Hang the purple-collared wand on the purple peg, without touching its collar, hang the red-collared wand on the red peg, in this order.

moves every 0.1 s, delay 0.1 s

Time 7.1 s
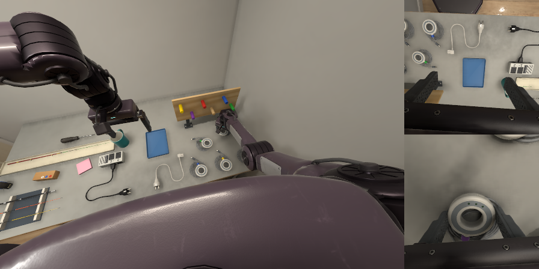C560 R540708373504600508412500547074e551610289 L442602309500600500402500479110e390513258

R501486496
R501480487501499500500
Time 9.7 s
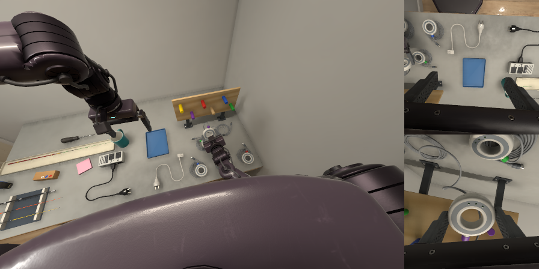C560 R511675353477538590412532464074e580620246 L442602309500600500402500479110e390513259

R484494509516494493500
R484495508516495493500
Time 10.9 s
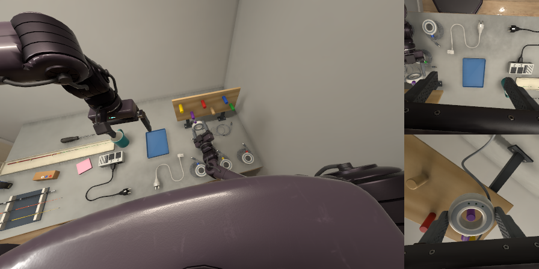C560 R497671363468502595427564474074e564623257 L442602309500600500402500479110e390513259

hold
R501500500
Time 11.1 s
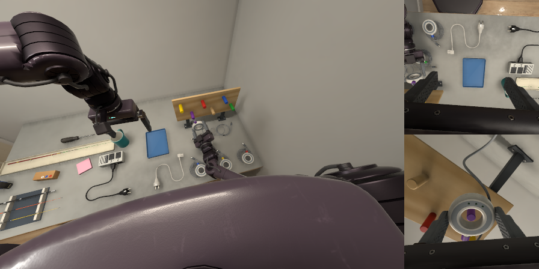C560 R497671363468502595427564474074e564623258 L442602309500600500402500479110e390513259

hold
R501499500501500500500
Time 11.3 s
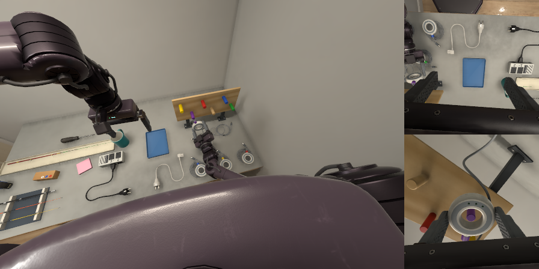C560 R497671363468502595427564474074e564623258 L442602309500600500402500479110e390513259

hold
hold
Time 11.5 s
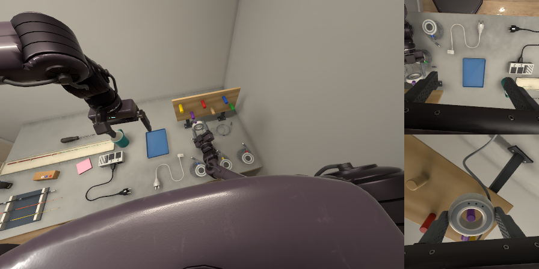C560 R497671363468502595428564475074e564623258 L442602309500600500402500479110e390513259

R497494500
R492490502
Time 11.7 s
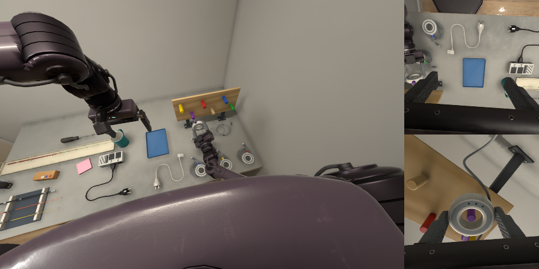C560 R497671363468502595428564475074e564623258 L442602309500600500402500479110e390513259

R489487505
R487487509
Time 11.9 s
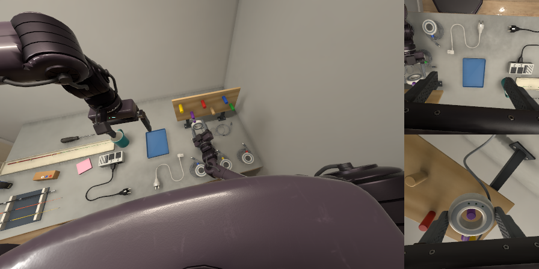C560 R495668364468502595428564475074e563622259 L442602309500600500402500479110e390513259

R489490513
R493494515500500501500
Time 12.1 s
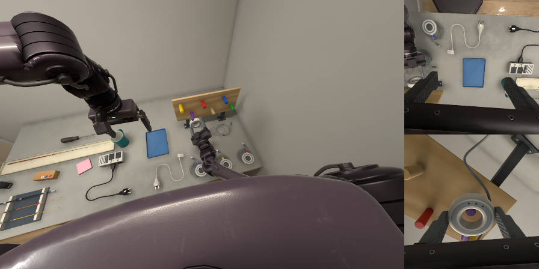C560 R492666366468502595427564475074e562622260 L442602309500600500402500479110e390513259

R496497513499500503500
R498498510498501507500
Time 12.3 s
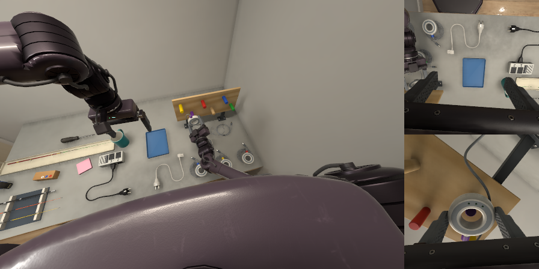C560 R490665370468502595427563475074e559622262 L442602309500600500402500479110e391513259

R499498509497501512500
R498499508496501516500
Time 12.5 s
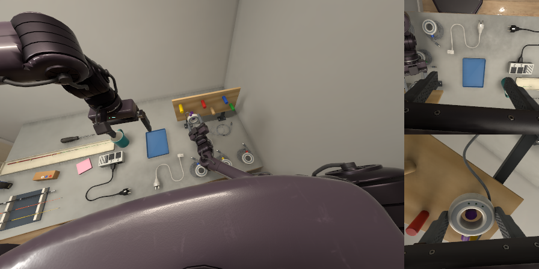C560 R490665372469501595424560474074e558622263 L442602309500600500402500479110e390513258

R499499507495502517500
R499500507495502518500
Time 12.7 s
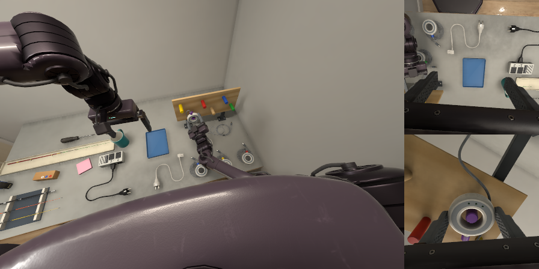C560 R489665374470500595415546473074e554622263 L442602309500600500402500479110e390513258

R499501507495502518500
R499501506495501518500
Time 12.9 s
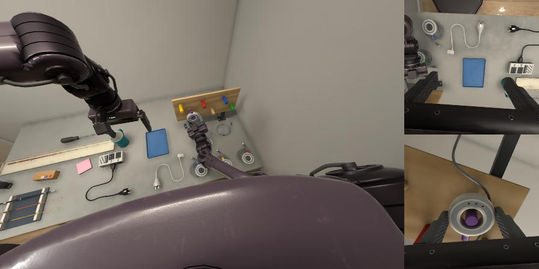C560 R489665376471500596410533473074e551621263 L442602309500600500402500479110e390513259

R500502504496501517500
R500503502496501514500
